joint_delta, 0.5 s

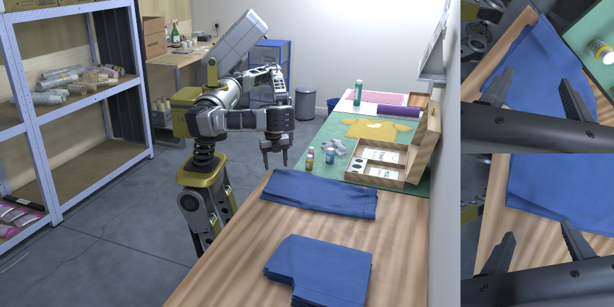R joints 102 16 -109 127 -96 71 -2, 286 -15 170, 9 4 -99, 92 38 10, 66. L joints 90 69 -103 144 76 -76 9, 281 204 161, 7 -8 -99, 92 39 3, 66. Torso joints 464. Base. Camera 490 -1391 893, -25 87 -44, 96 26 -3

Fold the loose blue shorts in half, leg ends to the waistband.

R405415455471378487769500 L454508412488389574331500 B500500500
